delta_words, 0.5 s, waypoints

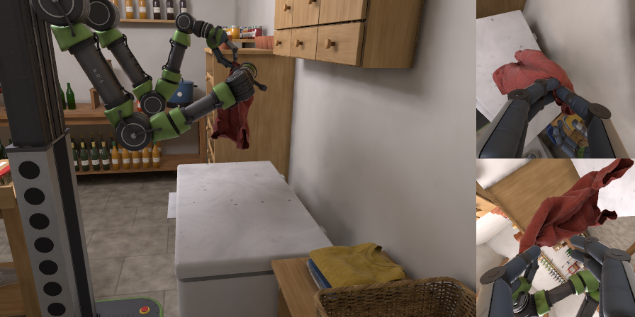R 12 150 1296, -12 35 93, -45 82 -37, 43, tips 0 -31 145, 12 30 147, -12 30 146. L -21 83 1437, 57 82 9, 78 -50 -38, 0, tips 0 9 146, 12 -3 147, -12 -5 147. Base. Camera 1484, 0 32 95, 100 -1 0

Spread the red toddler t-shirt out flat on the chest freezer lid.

R right 11 up 50 away 35 tipnear 6 ccw 1 tipleft 8t500500500i500500500m500500500 L right 0 open 1t500471483i500524486m500523488 B500501500
